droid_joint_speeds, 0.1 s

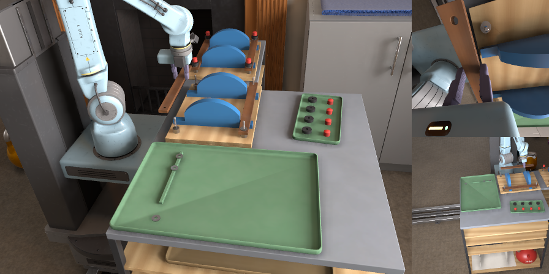R joints -24 -8 0 137 -5 57 91, 294 126 95, -1 14 -99, 100 1 -1, 27. Torso joints 239. Base. Camera 638 -971 654, -21 79 -58, 98 21 -6

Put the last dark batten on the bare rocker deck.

[0.09, 0.13, -0.14, -0.11, -0.01, 0.02, -0.22, 1.00, 0.000, 0.000, 0.000, 0.00]
